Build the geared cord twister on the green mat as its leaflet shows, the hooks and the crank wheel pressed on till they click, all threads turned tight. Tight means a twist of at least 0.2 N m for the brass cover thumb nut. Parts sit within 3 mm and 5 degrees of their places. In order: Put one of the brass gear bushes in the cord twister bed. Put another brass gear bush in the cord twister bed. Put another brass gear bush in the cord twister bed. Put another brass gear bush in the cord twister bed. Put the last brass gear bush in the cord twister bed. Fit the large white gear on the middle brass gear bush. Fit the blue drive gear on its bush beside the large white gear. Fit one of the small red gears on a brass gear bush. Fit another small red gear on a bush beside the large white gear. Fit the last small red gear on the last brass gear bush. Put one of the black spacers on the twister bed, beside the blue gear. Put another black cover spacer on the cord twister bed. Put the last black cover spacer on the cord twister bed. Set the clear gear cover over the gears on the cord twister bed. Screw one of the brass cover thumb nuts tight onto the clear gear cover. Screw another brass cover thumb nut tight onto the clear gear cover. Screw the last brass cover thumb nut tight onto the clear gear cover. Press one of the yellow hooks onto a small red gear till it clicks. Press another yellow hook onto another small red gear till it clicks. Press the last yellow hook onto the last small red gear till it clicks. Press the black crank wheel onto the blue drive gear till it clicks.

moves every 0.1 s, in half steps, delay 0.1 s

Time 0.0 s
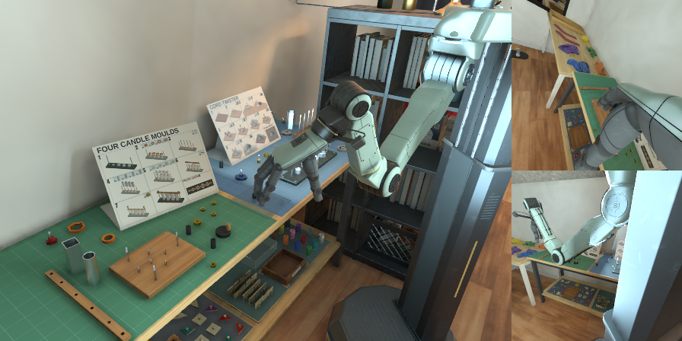C529 R522624438500600500401500486115t519487648i527625649m505626650r484626645e591633483

hold
Rm500498500
Ri497500500m500477498r500488501
Ri495500500m501448482r500451492
Ri493500499m502437455r502431465
Rm502456451r503443438
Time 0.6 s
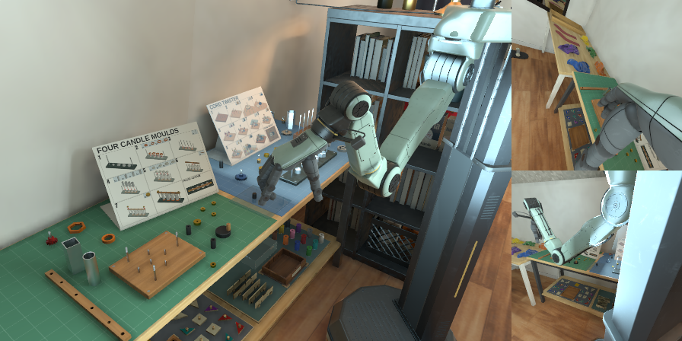C529 R522624438500600500401500486097t519487648i523624649m506583638r483589642e591633483

Rm502482466r504475447
Rm501496487
Rm500499493r500500492
Ri500501500m500500495
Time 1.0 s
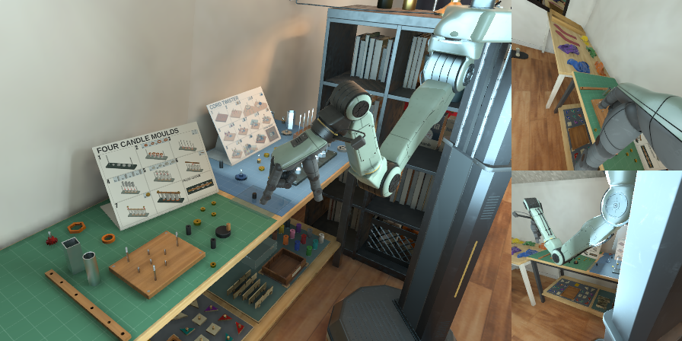C529 R522624438500600500401500486080t520487647i520621650m508553595r487548581e591633483

R492500512t500503501i500497500m500500496
R479500529500504500500t500507501i500493500
R462500551500506500500t500510501i500491500
R448500572500508500500t500510500i500491500
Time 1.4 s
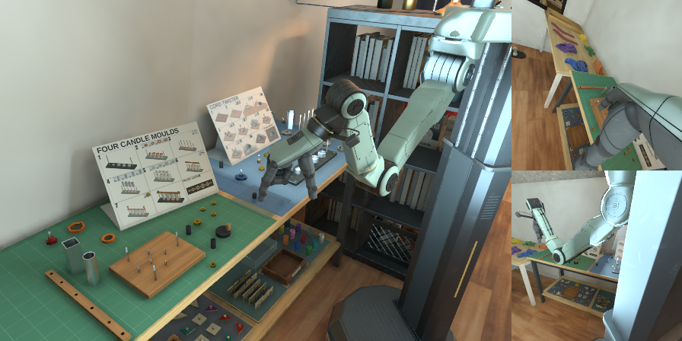C529 R519624442500600500401500488072t520492649i520615650m508553590r487548580e589633485

R440500584500508500500t500510500i500491500
R437500588500508500500t500510500i500490498
R437500588500510500500t500510500i500489492
R437498588500510500500t500510495i501490486
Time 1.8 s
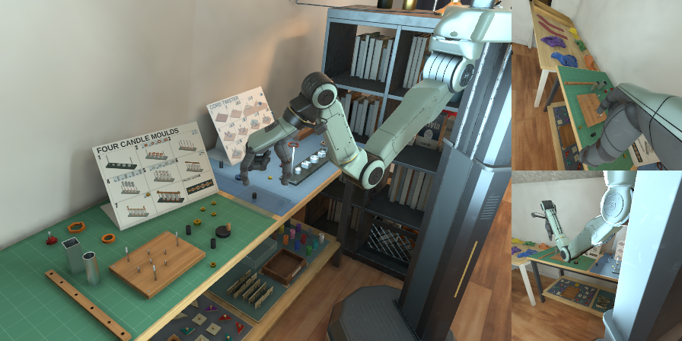C529 R505624461500600500400500494052t520506649i520601649m508553590r487548580e582633494

R437500588500508500500t500511488i502491484
R440500591499510502500t501510484i502492489
R446502592499510502500t502507486i502491495
R453504597501510502500t501507491i501491499
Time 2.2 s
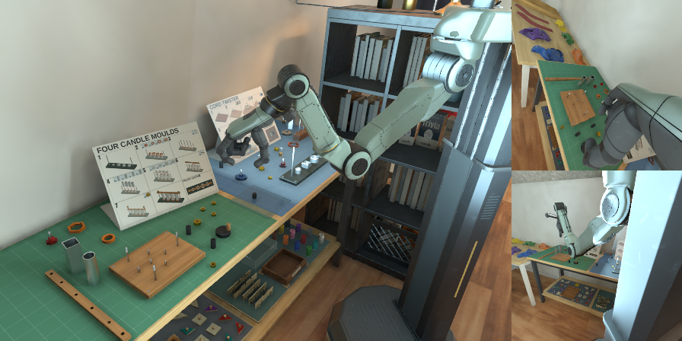C529 R492624481500600499400500502031t521520635i522588631m508553590r487548580e574631505

R463506599502510501500t501508496i501495500
R470508602500508500500t500510499i500496500
R480510605499508502500
R491514608500510500500t500498499i500496499
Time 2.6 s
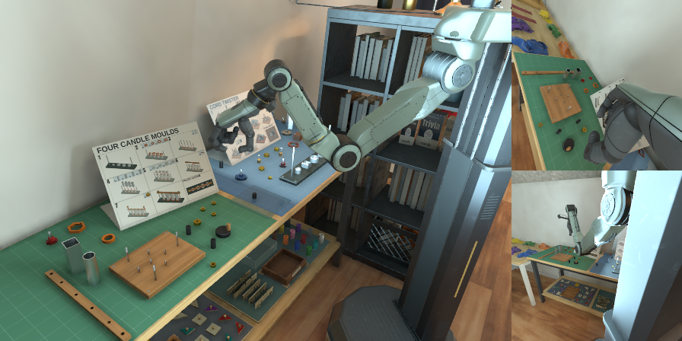C529 R484625503500600499400500508017t522531629i523580631m508553590r487548580e570631518

R503516605500510500500t501503497i502490496m500500497r500500497
R513516604502510501500t501500500i500500501m500499500r499500500
R524518603502510501500t500503501i499503501m500500501r500500501
R533518601500510500500i499505502
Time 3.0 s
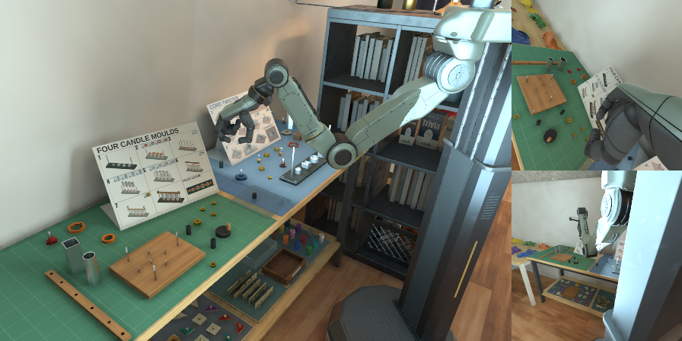C529 R485629527500600500401500516012t523532628i524576630m508552589r486548579e571636530

R540520597500510500500
R545522595500508500500
R550522592501508498500
R553522590502510499500
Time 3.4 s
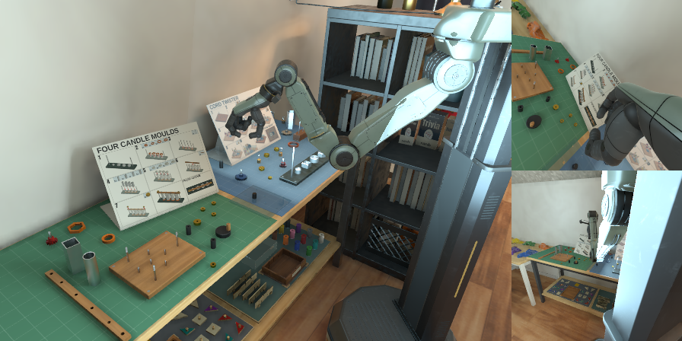C529 R494634549499600499403500523013t522534629i523579631m508553590r487548580e578643542

R553522590502510499500
R553522590501510498500
R551522588501508498500
R548522585501508498500
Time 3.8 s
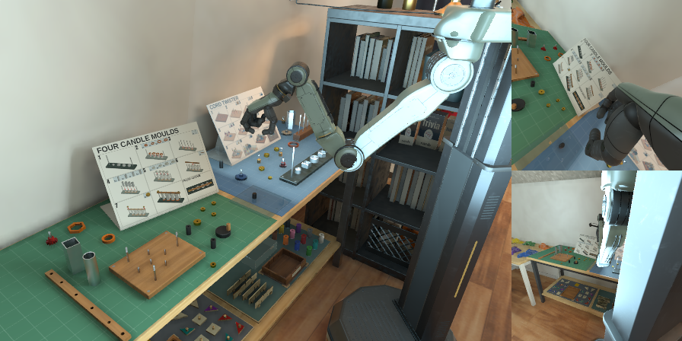C529 R506638569499600500405500530013t522534629i523579631m508553590r487548580e586649552

R540518570501508498500
R529512550
R517506528500502500500
R505502510
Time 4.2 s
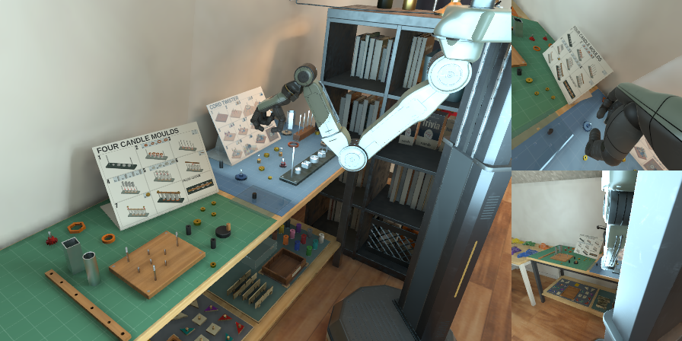C529 R514642583500600500406500534013t522534629i523579631m508553590r487548580e593652559

hold
hold
hold
B501500502
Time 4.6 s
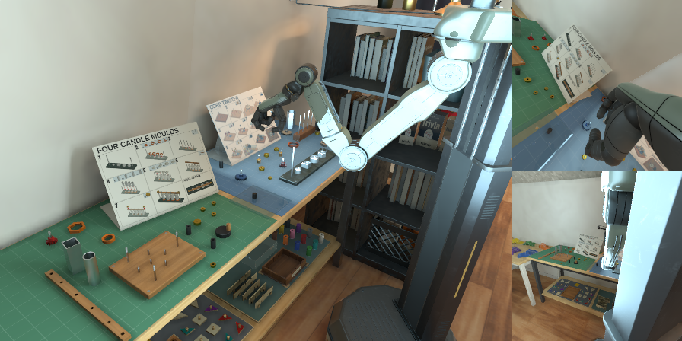C529 R515642584500600499406500534013t522534629i523579631m508553590r487548580e594653559

B503500508
B507500516
B511500524
B514500531
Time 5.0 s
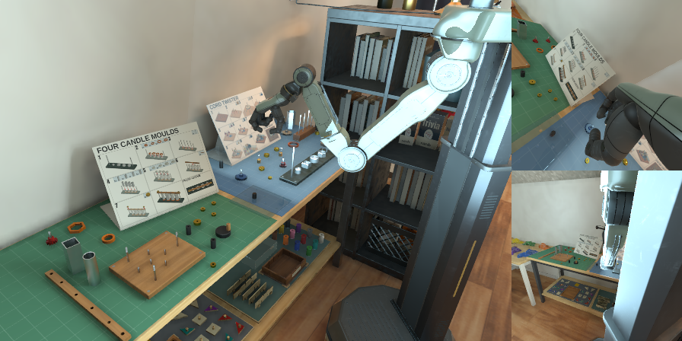C529 R512642578500600499405500531013t522534629i523579631m508553590r487548580e592653557

R497500497 B516501538
B519501545
R501500498 B522501549
B524501554
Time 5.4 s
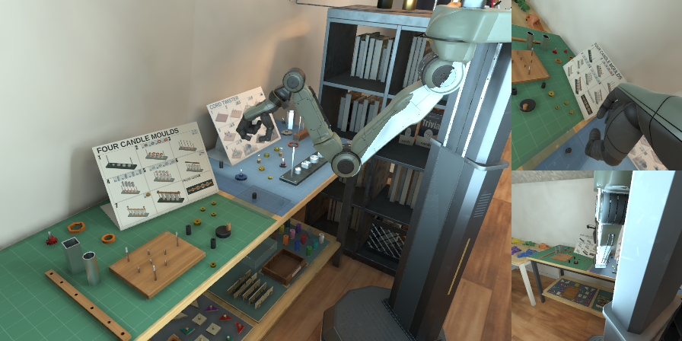C529 R500642557500600499402500519013t522534629i523579631m508553590r487548580e583653547

R499502498 B526501558
B527502562
B528502564
B529502564
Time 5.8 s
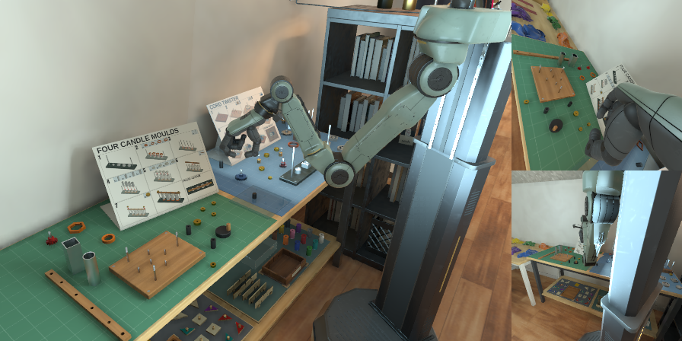C529 R489642522500600499400500500013t522534629i523579631m508553590r487548580e573653529

R501498498 B529502564
B529502564
B528502562
B527502560
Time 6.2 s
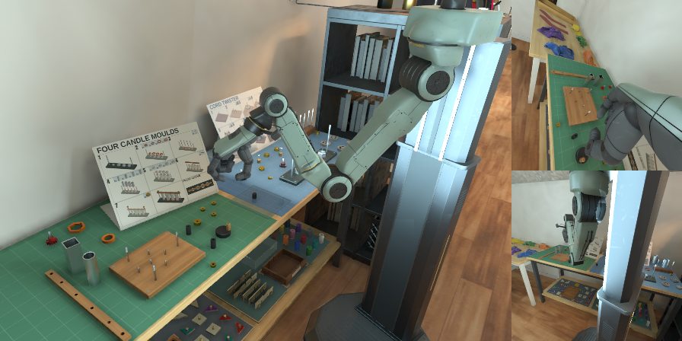C529 R483642483500600500402500480013t522534629i523579631m508553590r487548580e564653506

B525502557
B523501552
B521501546
R501500502500500500500 B519501542
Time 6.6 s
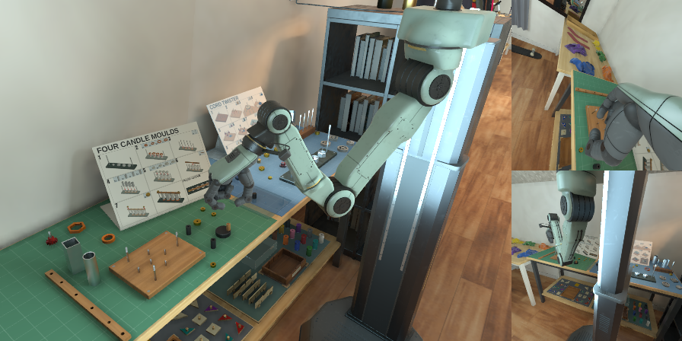C529 R485642450500600500407500464013t522534629i523579631m508553590r487548580e561653486

R499500502 B516501537
B513501529
R501498502 B509501522
R501498504 B506501514
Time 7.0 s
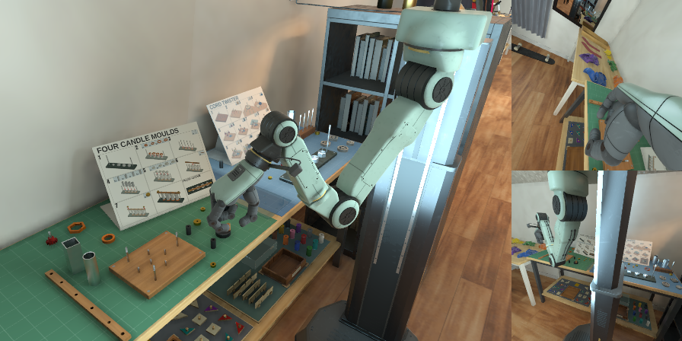C529 R489642429500600500411500454013t522534629i523579631m508553590r487548580e561653472

R500498506 B503500507
hold
hold
R500500500
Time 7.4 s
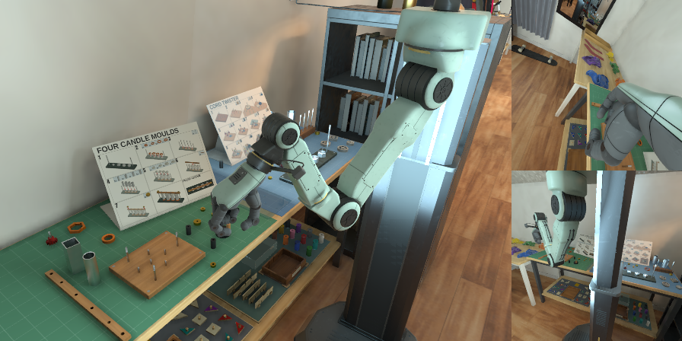C529 R490642427500600500412500452013t522534629i523579631m508553590r487548580e561653470

hold
hold
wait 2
R500508500e500508500
R500522500e500522500
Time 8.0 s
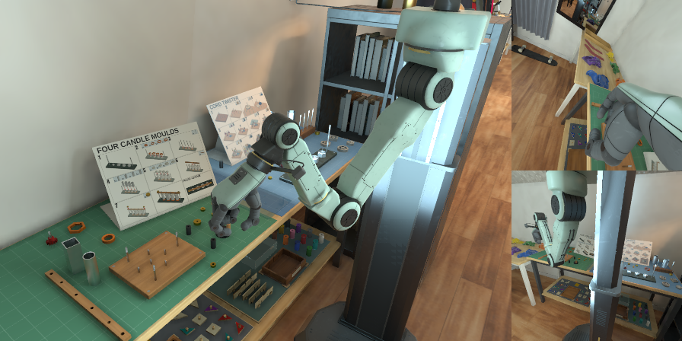C529 R490642427500600500412500452013t522534629i523579631m508553590r487548580e561653470

R500538500e502536501
R500548500e504544501
R500550500e505546504
R500544500e502542501
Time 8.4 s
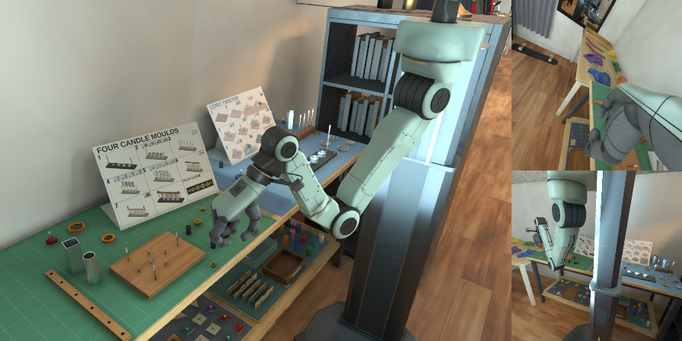C529 R490652427500600500412500452013t522534629i523579631m508553590r487548580e562660470

R502536501e498538499
R502526501e493534496
hold
hold
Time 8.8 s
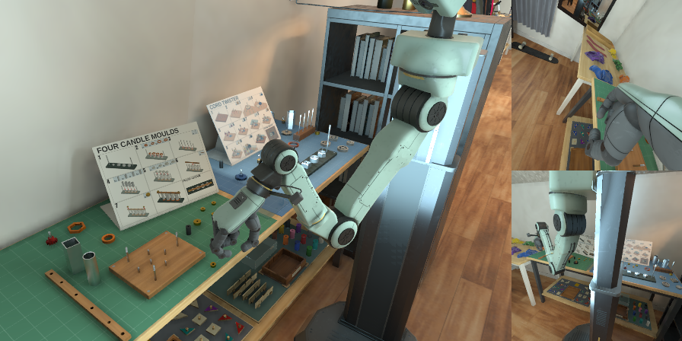C529 R490659427500600500412500452013t522534629i523579631m508553590r487548580e561669470

hold
R500502500
hold
R497500503
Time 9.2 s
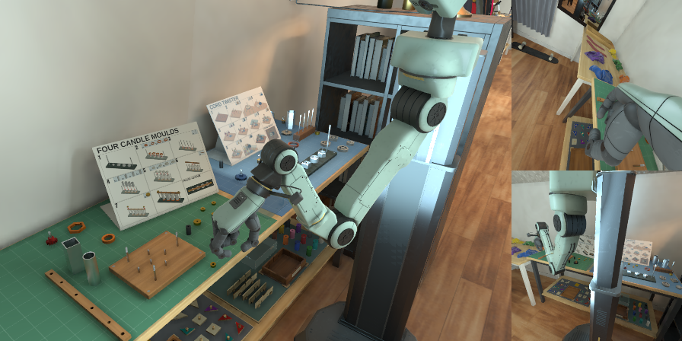C529 R490658427500600500412500452013t522534629i523579631m508553590r487548580e561669470

R492498521500504500500
R484494539500508500500
R474492561500512500500
R465490577500516500500
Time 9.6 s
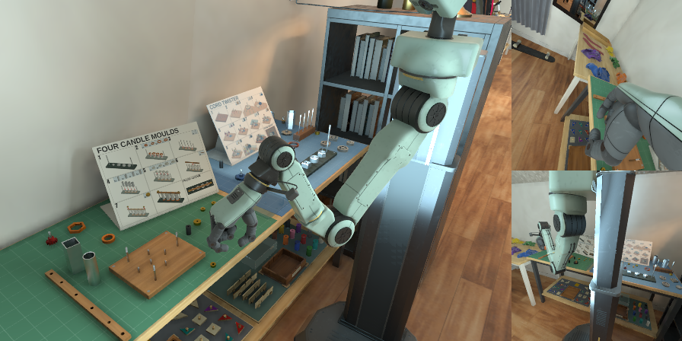C529 R487658433500600500410500456013t522534629i523579631m508553590r487548580e560669471

R460490586500518500500
R461488589500518500500
R461488589502518501500
R462490587502518501500
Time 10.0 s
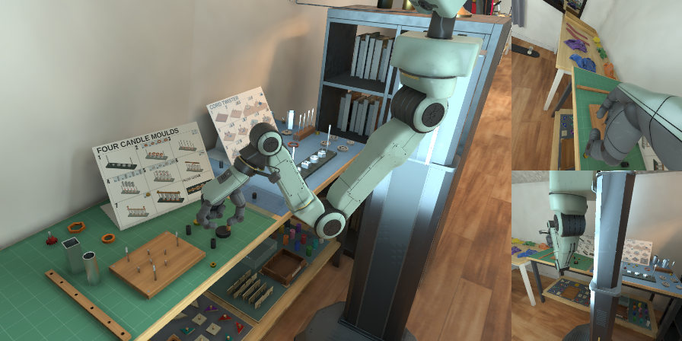C529 R479655452500600499405500469013t522534629i523579631m508553590r487548580e555668479

R464498579502516501500
R470506568502514501500
R481520544
R492526521502504501500
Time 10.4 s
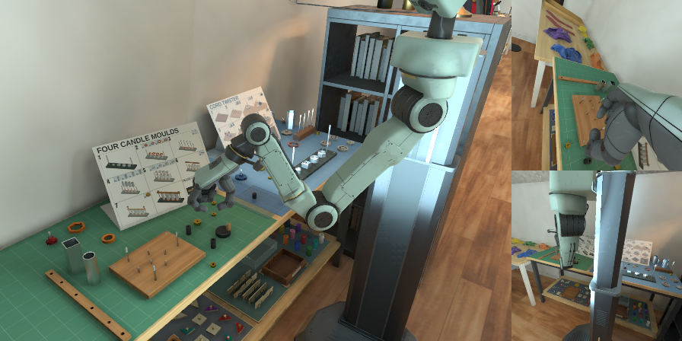C529 R471655469500600500402500480013t522534629i523579631m508553590r487548580e551666487

R498516506
hold
R501500498
hold
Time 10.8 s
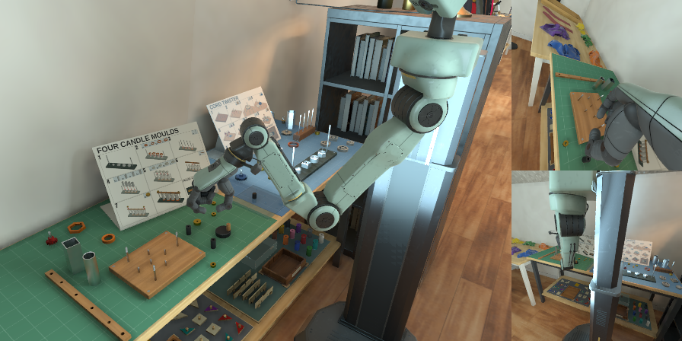C529 R471658470500600500402500481013t522534629i523579631m508553590r487548580e553667488

R500506500
R500524500
R500546500499502502500
R500572500498504501500
R500590500498504499500
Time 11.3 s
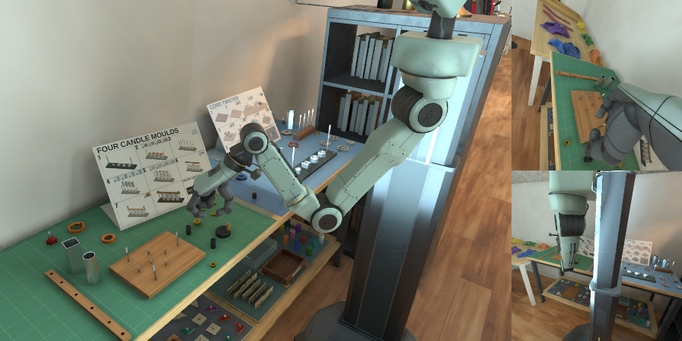C529 R471664470500600500402500481013t522534629i523579631m508553590r487548580e557670489

R500598500500504500500
R500600500501504502500
R500596500499504502500
R500586500499504502500
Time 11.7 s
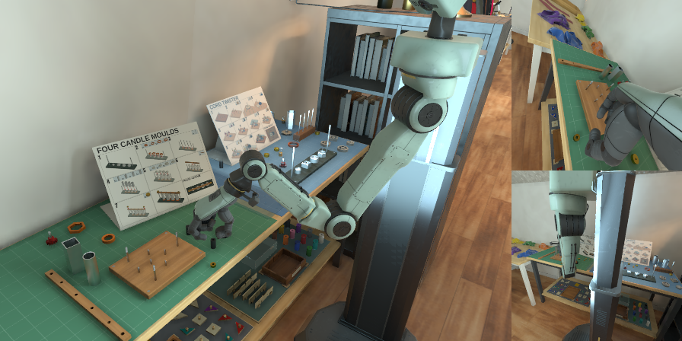C529 R470685470500600500401500484013t522534629i523579631m508553590r487548580e569677490

R500566500
R500546500
R500522500
R502506501
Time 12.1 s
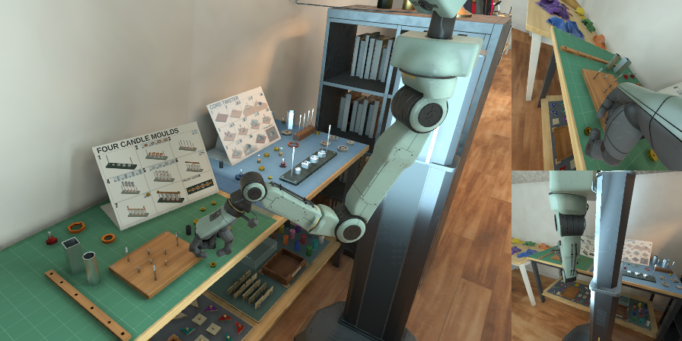C529 R470700470500600500401500486013t522534629i523579631m508553590r487548580e576680491

hold
hold
R499512502
R499526502
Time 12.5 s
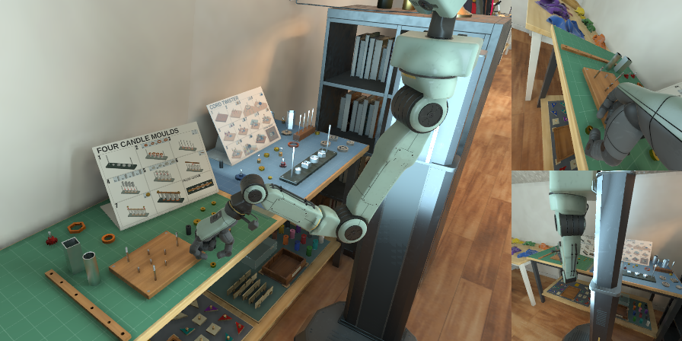C529 R470701470500600500401500486013t522534629i523579631m508553590r487548580e577681491

R500532500
R500528500
R500522500
R500518500
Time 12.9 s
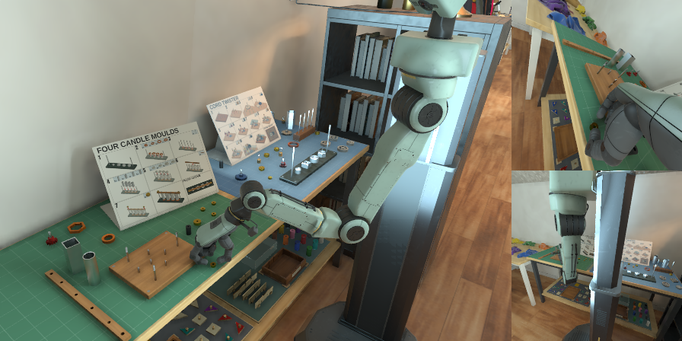C529 R470707470500600500401500486013t522534629i523579631m508553590r487548580e579681491

R502514501
R500508500
hold
hold
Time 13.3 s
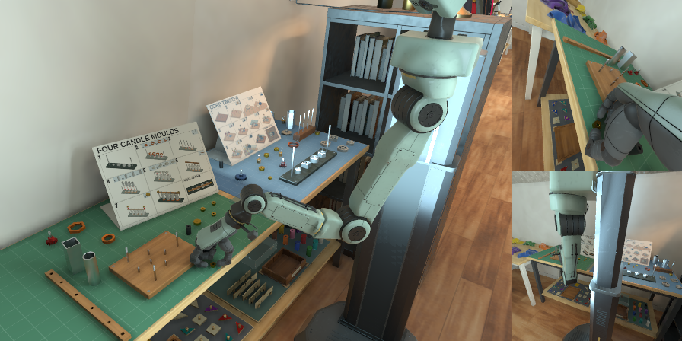C529 R470710471499600500401499486013t522533629i523579630m508553590r487548580e580682492

Rt500504500i500497501
R502506501t500505500i500496501
Ri500496501
Ri500496501
Ri500496501
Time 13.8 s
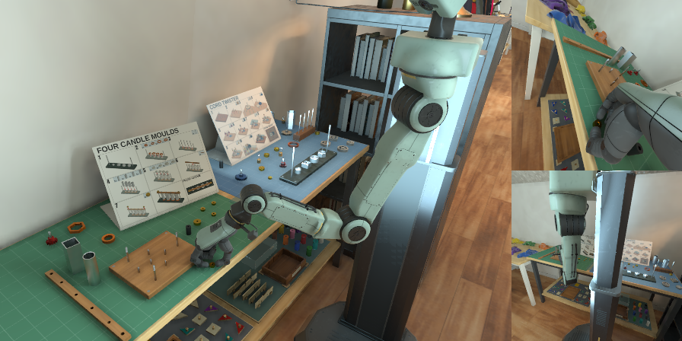C529 R470710471499600500401499486007t522538629i524575630m508553590r487548580e580682492

Rt500502500i501496500
Rt500498500i500500501
Rt500500499i500498499m500500499r500500498
Rt500503498i500496498m500499496r500500496
Rt501505498i501495498
